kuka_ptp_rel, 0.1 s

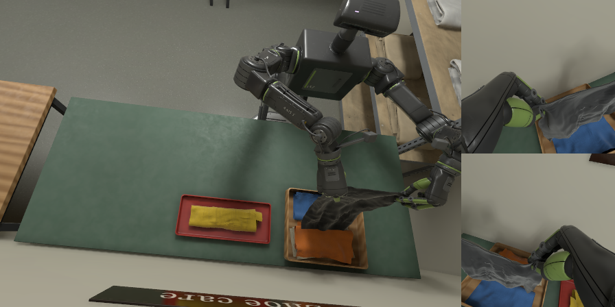R joints 126 28 -105 79 99 -50 64, 610 -37 350, 13 50 -86, 99 -1 14, 0, tips 13 43 124, 24 48 125, 7 50 127, -10 43 56, -22 42 51. L joints 94 35 -48 81 67 -86 44, 607 166 350, 15 -35 -92, -99 1 -16, 0, tips 15 -45 124, 25 -49 125, 6 -49 126, -10 -43 56, -22 -42 51. Torso joints 380. Base. Camera 762 -414 1005, -34 4 -94, -10 99 8

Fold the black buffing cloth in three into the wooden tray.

R: PTP_REL {A1 0.25, A2 0.38, A3 -0.09, A4 0.93, A5 -0.33, A6 0.03, A7 0.67}
L: PTP_REL {A1 -0.19, A2 0.28, A3 0.11, A4 0.80, A5 0.04, A6 -0.19, A7 0.45}
